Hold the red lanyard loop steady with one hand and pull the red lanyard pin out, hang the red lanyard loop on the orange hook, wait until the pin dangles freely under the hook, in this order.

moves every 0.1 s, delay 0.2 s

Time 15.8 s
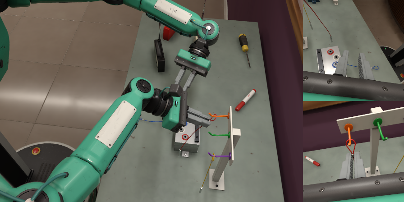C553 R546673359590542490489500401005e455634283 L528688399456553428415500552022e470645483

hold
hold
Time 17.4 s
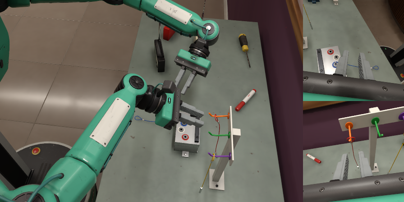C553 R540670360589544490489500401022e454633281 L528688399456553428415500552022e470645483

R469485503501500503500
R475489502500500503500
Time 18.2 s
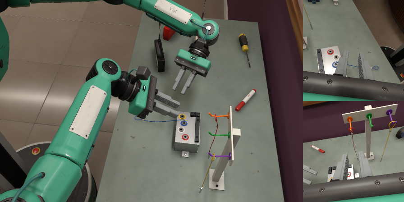C553 R524663361586550491490500401022e452627277 L528688399456553428415500552022e470645483

hold
hold
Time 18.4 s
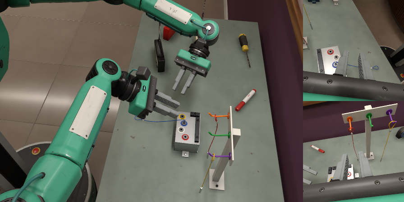C553 R524663361586550491490500401022e452627277 L528688399456553428415500552022e470645483

R499499501
hold
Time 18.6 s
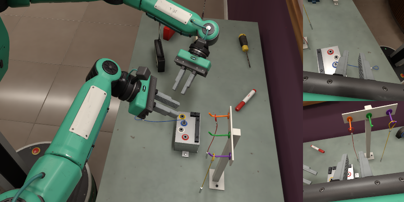C553 R524663361586550491490500401022e452627277 L528688399456553428415500552022e470645483

hold
hold
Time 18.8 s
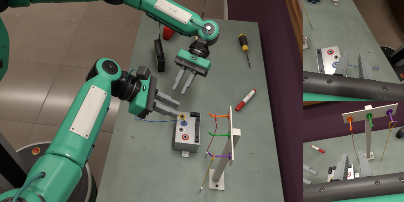C553 R524663362586550491490500401022e452627277 L528688399456553428415500552022e470645483

hold
hold
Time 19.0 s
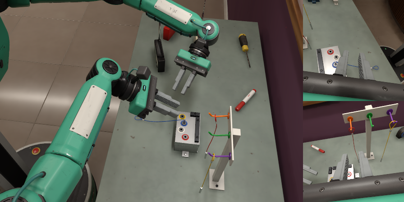C553 R524663362586550491490500401022e452627277 L528688399456553428415500552022e470645483

hold
hold
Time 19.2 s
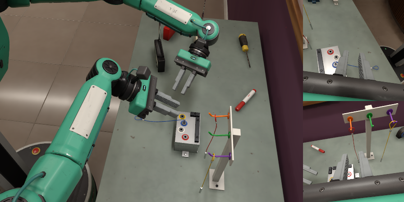C553 R524663362586550491490500401022e452627277 L528688399456553428415500552022e470645483

hold
hold
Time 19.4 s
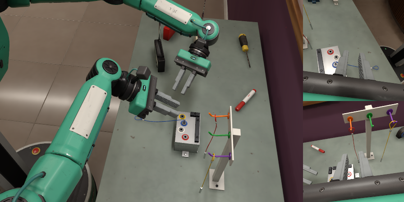C553 R524663362586550491490500401022e452627277 L528688399456553428415500552022e470645483

hold
hold
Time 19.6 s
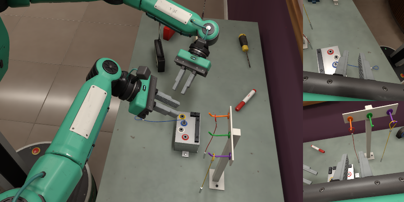C553 R524663362586550491490500401022e452627277 L528688399456553428415500552022e470645483

hold
hold
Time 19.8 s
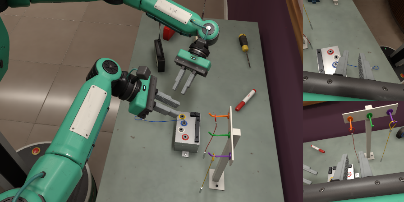C553 R524663362586550491490500401022e452627277 L528688399456553428415500552022e470645483

hold
hold
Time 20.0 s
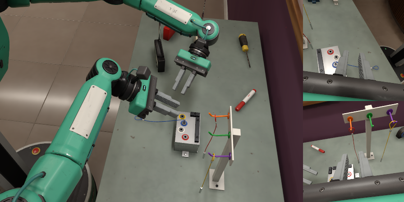C553 R524663362586550491490500401022e452627277 L528688399456553428415500552022e470645483

hold
hold
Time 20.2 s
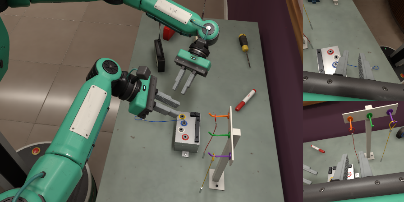C553 R524663362586550491490500401022e452627277 L528688399456553428415500552022e470645483

hold
hold
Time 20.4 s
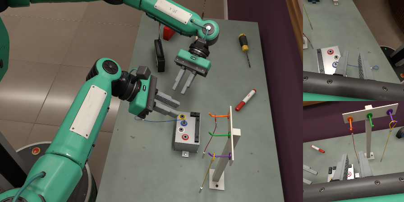C553 R524663362586550491490500401022e452627277 L528688399456553428415500552022e470645483

hold
hold
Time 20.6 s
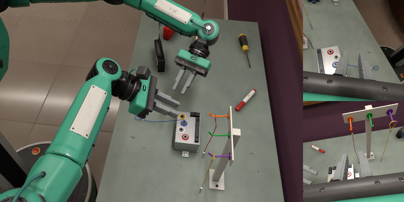C553 R524663362586550491490500401022e452627277 L528688399456553428415500552022e470645483

hold
hold
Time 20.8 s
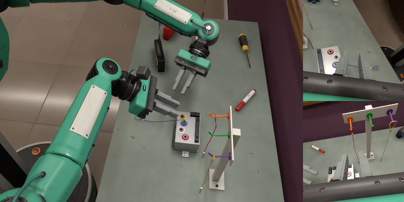C553 R524663362586550491490500401022e452627277 L528688399456553428415500552022e470645483

hold
hold
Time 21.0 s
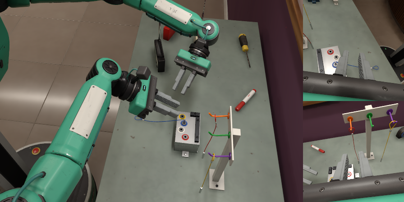C553 R524663362586550491490500401022e452627277 L528688399456553428415500552022e470645483

hold
hold
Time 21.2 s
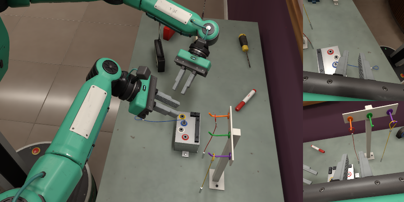C553 R524663362586550491490500401022e452627277 L528688399456553428415500552022e470645483

hold
hold
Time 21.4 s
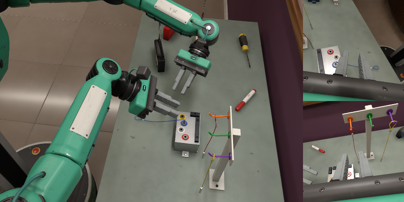C553 R524663362586550491490500401022e452627277 L528688399456553428415500552022e470645483

hold
hold
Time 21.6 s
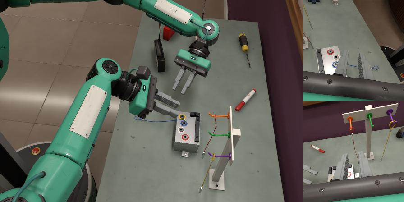C553 R524663362586550491490500401022e452627277 L528688399456553428415500552022e470645483

hold
hold
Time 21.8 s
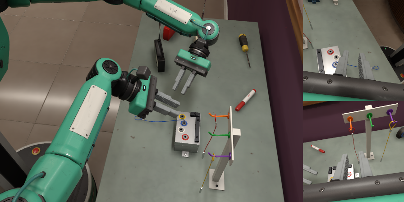C553 R524663362586550491490500401022e452627277 L528688399456553428415500552022e470645483

hold
hold
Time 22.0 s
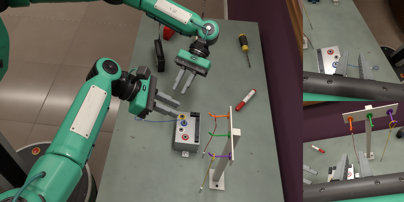C553 R524663362586550491490500401022e452627277 L528688399456553428415500552022e470645483

hold
hold
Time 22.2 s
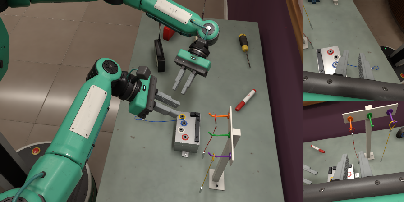C553 R524663362586550491490500401022e452627277 L528688399456553428415500552022e470645483

hold
hold
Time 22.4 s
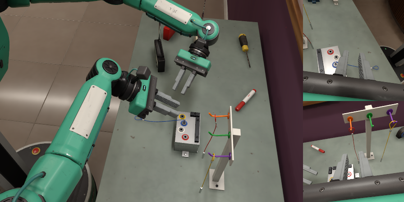C553 R524663362586550491490500401022e452627277 L528688399456553428415500552022e470645483

hold
hold
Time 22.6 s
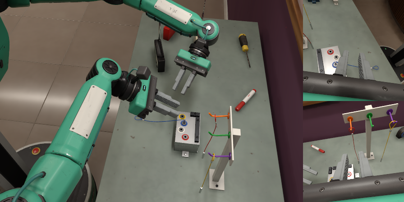C553 R524663362586550491490500401022e452627277 L528688399456553428415500552022e470645483

done
